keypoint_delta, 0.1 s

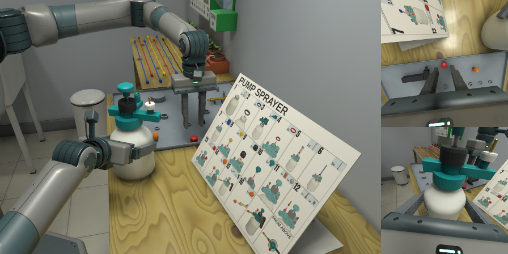R -167 500 756, 28 42 86, 95 0 -31, 117. L 7 518 895, -1 100 0, -97 -1 -26, 39. Base. Camera 593, 0 51 86, 100 0 0

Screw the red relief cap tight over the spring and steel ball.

R500500500510500496491500502 L500514501501501499500501500 B500500500
